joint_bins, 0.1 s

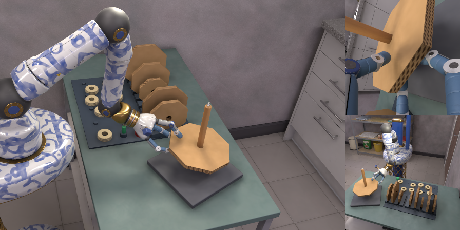R joints -4 53 10 131 -137 75 -4, 556 -43 131, 79 -47 -40, -34 21 -92, 41, tips 0 -29 147, 25 15 146, -25 14 147. Torso joints 579. Base. Camera 43 -947 1091, 37 68 -63, 91 -39 11

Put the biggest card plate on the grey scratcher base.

128 141 128 121 125 133 131 74 128 128 128 128 128 128 128 128 128 128 128 128 128
